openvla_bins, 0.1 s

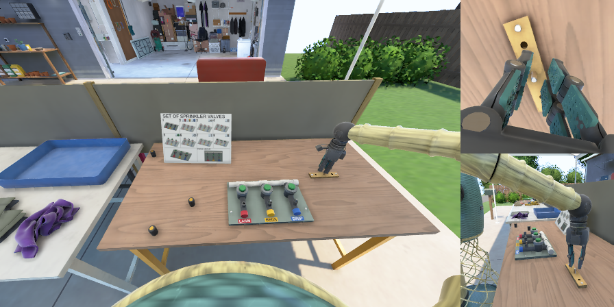R 513 77 838, 0 76 66, 52 -56 65, 23. Base. Head 0 41. Camera 665, 0 -76 -65

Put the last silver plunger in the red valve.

128 131 130 128 128 128 53 128 128 128 128 128
